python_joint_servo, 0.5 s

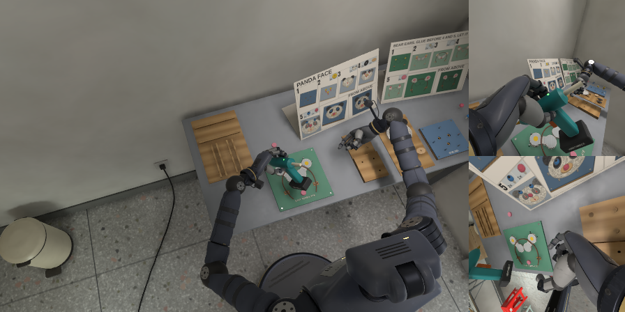R joints 19 43 7 79 82 -103 60, 479 -361 146, -21 94 -27, 46 -15 -87, 41, tips 15 8 118, 15 85 119, 6 44 74, -10 40 66, -21 39 60. L joints 45 23 -52 88 103 -41 -6, 526 -84 218, -32 -76 -56, -73 58 -37, 35, tips 15 -24 124, 20 -74 126, 4 -75 125, -12 -75 122, -27 -70 109. Torso joints 741. Base. Camera 181 314 1440, 35 -19 -92, -50 -87 -1
right.servo_j([0.326, 0.749, 0.123, 1.374, 1.429, -1.806, 1.051])
right.gripper.move(0.041)
right.move_thumb(0.015, 0.008, 0.118)
right.move_index(0.015, 0.085, 0.119)
right.move_middle(0.006, 0.044, 0.074)
right.move_ring(-0.010, 0.040, 0.066)
right.move_little(-0.021, 0.039, 0.060)
left.servo_j([0.790, 0.406, -0.910, 1.530, 1.797, -0.712, -0.103])
left.gripper.move(0.035)
left.move_thumb(0.015, -0.024, 0.124)
left.move_index(0.020, -0.074, 0.126)
left.move_middle(0.004, -0.075, 0.125)
left.move_ring(-0.012, -0.075, 0.122)
left.move_little(-0.027, -0.070, 0.109)
torso.move(0.741)
base.move(0.000, 0.000, 0.000)

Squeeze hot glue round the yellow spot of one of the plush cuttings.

right.servo_j([0.520, 0.759, -0.214, 1.105, 1.673, -1.878, 1.075])
left.servo_j([0.748, 0.030, -0.930, 1.146, 1.934, -0.719, -0.149])
left.gripper.move(0.020)
left.move_thumb(0.018, -0.065, 0.106)
left.move_index(0.020, -0.049, 0.118)
left.move_middle(0.004, -0.064, 0.122)
left.move_ring(-0.012, -0.068, 0.120)
left.move_little(-0.027, -0.069, 0.109)
base.move(0.000, 0.000, -0.001)
